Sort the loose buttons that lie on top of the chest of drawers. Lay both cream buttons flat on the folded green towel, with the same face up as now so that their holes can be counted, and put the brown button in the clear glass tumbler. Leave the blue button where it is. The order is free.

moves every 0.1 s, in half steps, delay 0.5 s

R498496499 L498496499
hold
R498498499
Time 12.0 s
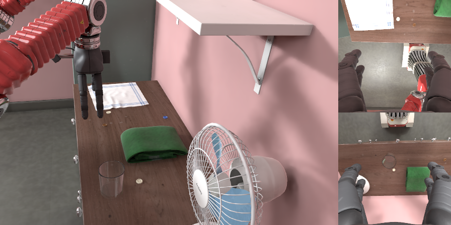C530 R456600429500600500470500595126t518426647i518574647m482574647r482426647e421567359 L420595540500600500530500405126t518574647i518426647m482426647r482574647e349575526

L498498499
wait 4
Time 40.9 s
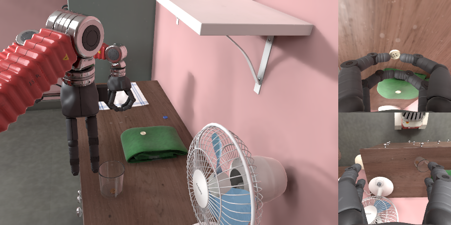C530 R463599379500600500470500595126t518426647i518574647m482574647r482426647e422575317 L467661516512597481583501555015t518516631i518485631m482494630r482506630e378604534

L569492417501480498500
L566496420501480498500
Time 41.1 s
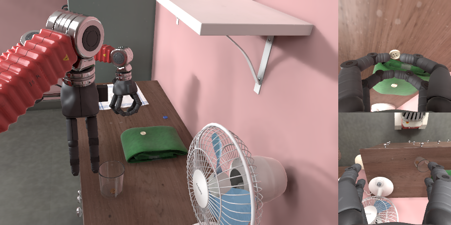C530 R463599379500600500470500595126t518426647i518574647m482574647r482426647e422576317 L473661510513598482580500560015t518516631i518485631m482494630r482506630e382603531

L560502431501482498500
L544514449501488498500i500506497r500497498
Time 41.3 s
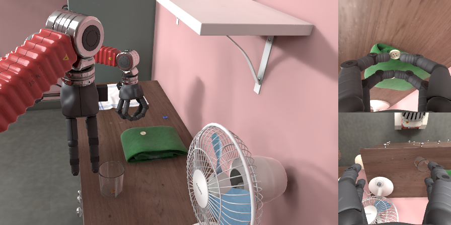C530 R463599379500600500470500595126t518426647i518574647m482574647r482426647e422575317 L481660501515597483576500566015t518516631i518485631m482494630r482506630e389603525

L524522470499492497500m500503498
L508514488
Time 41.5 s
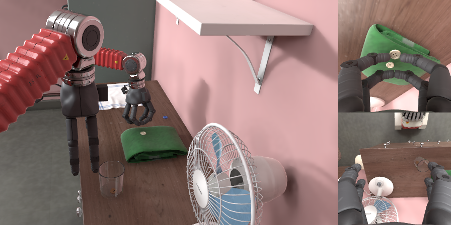C530 R463599379500600500470500595126t518426647i518574647m482574647r482426647e422575317 L490659490516597484569501572015t518516631i518485631m482494630r482506630e400603512

Lt500498499i500505498m500502499r500498499
hold
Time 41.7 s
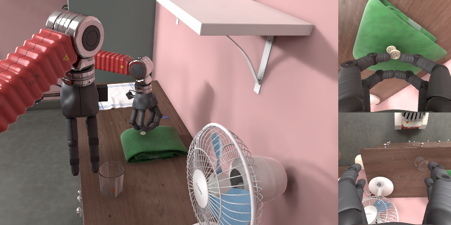C530 R463599379500600500470500595126t518426647i518574647m482574647r482426647e422575317 L495659484516598485565501576015t518516631i518485631m482494630r482506630e403604508

hold
L500502500
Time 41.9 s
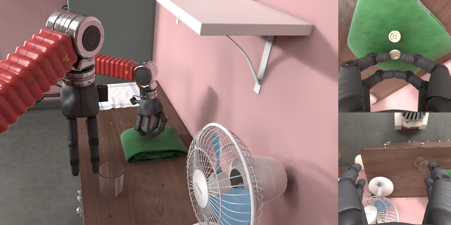C530 R463599378500600500470500595126t518426647i518574647m482574647r482426647e422575317 L500662479517598486562500578015t518516631i518485631m482494630r482506630e407606501

L500508500
L498508499
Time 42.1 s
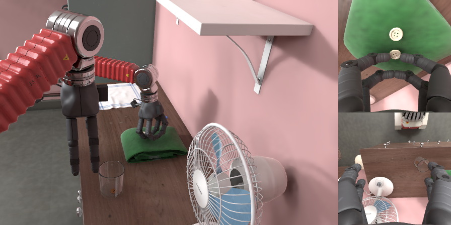C530 R463599379500600500470500595126t518426647i518574647m482574647r482426647e422575317 L500663479518597486561500579015t518516631i518485631m482494630r482506630e408607500

Li500503498m500501499r500499499
Lt500499500i500501500m500501500r500499500
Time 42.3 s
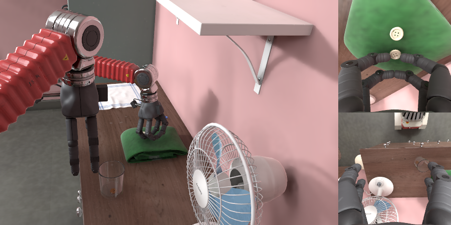C530 R463599379500600500470500595126t518426647i518574647m482574647r482426647e422575317 L500663478518597486561500579015t518516631i518485631m482494630r482506630e408607500

L498498499t500501500i500499500m500499500r500501500
hold
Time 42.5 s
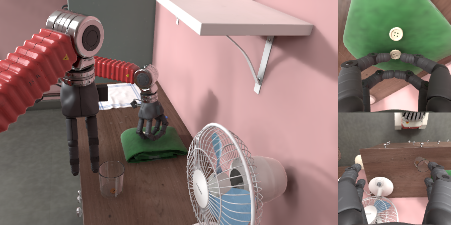C530 R463599379500600500470500595126t518426647i518574647m482574647r482426647e422575317 L500664478518597486561500579015t518517631i518485631m482494630r482506630e409608500

Lt500502500i500498500m500499500r500501500
Lt500502500m500499500r500501500
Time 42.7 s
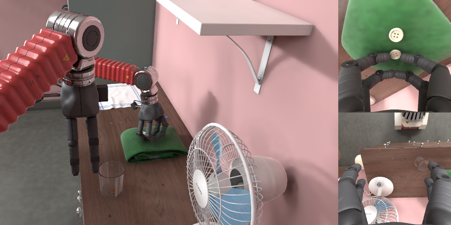C530 R463599379500600500470500595126t518426647i518574647m482574647r482426647e422575317 L500665478518597486561500579015t518517631i518485631m482494630r482506630e409608501

Lt500504500i500496500m500497500r500503500
Lt500507500i500494500m500491500r500509500
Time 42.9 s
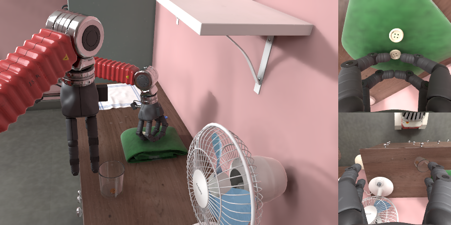C530 R463599379500600500470500595126t518426647i518574647m482574647r482426647e422575317 L500665478518597486561500579015t518516631i518485631m482493630r482507630e408608501

Lt500508500i500493500m500488500r500512500
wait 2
Lt500510501i500501499m500497500
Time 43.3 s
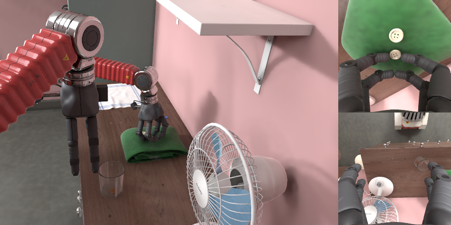C530 R463599379500600500470500595126t518426647i518574647m482574647r482426647e422575317 L500665478518597486561500579020t518519631i518483631m482492630r482508630e408608501

Lt500504500i500502500
Lt500498500r500501500
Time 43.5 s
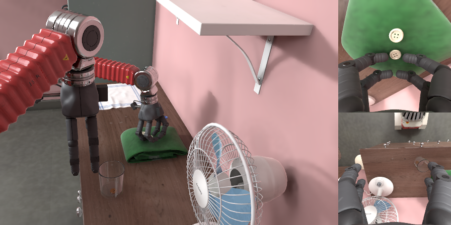C530 R463599379500600500470500595126t518426647i518574647m482574647r482426647e422575317 L500665478518597486561500579029t518524631i518479631m482485630r482515630e408608501

Lt500491499
Lt500491500
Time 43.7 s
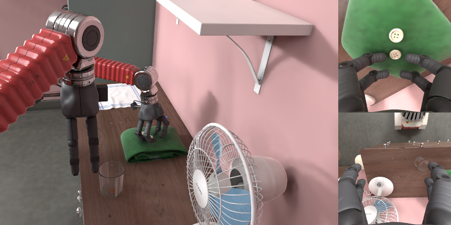C530 R463599379500600500470500595126t518426647i518574647m482574647r482426647e422575317 L500665478518597486561500579033t518526631i518477631m482481630r482519630e408608501

Lt500497500i500501500m500501500r500499500
Lt500497499i500505498m500504498r500496498
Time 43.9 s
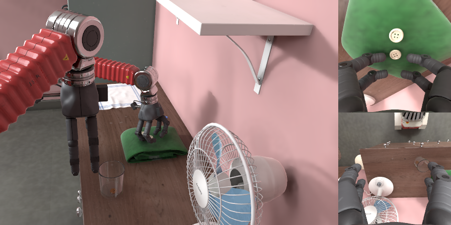C530 R463599379500600500470500595126t518426647i518574647m482574647r482426647e422575317 L500665478518597486561500579038t518531631i518478630m482479630r482520630e408608501

Lt500497499i500506498m500506498r500494498
Lt500498500i500499500m500499500r500501500
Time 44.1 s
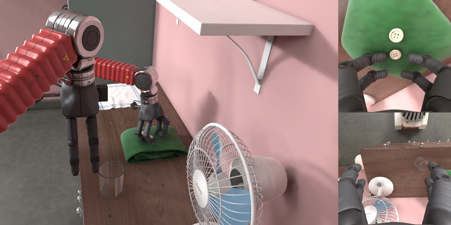C530 R463599379500600500470500595126t518426647i518574647m482574647r482426647e422575317 L500665478518597486561500579032t518527631i518479631m482479630r482521630e408608501

Lt500500501
Lm500496502r500504502
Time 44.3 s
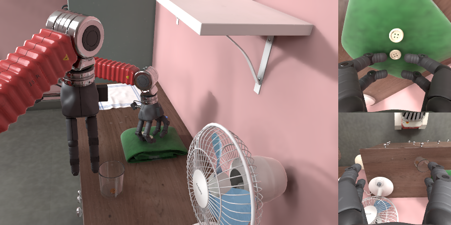C530 R463599379500600500470500595126t518426647i518574647m482574647r482426647e422575317 L500665478518597486561500579028t518523630i518479631m482479630r482521630e408608501

L498488499r500502501
L498476499
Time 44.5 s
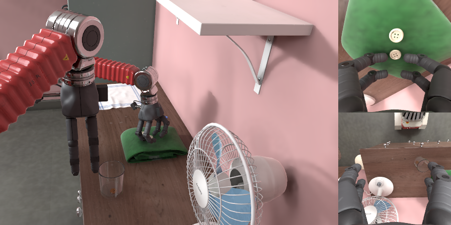C530 R463599379500600500470500595126t518426647i518574647m482574647r482426647e422575317 L500665478518597486561500579023t518521630i518482629m482482629r482518629e408608501

L494454498e497478489
L487438496t500501500i500499500m500499500r500501500
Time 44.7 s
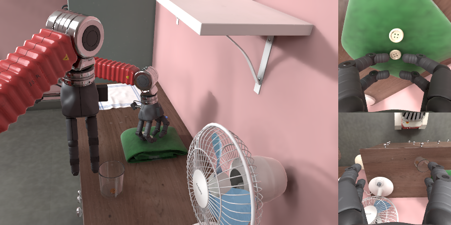C530 R463599379500600500470500595126t518426647i518574647m482574647r482426647e422575317 L500665478518597486561500579022t518520630i518482630m482482629r482518629e408608501

L465424491t500504500i500495500m500495500r500505500
L441422487t500508500i500492500m500492500r500508500
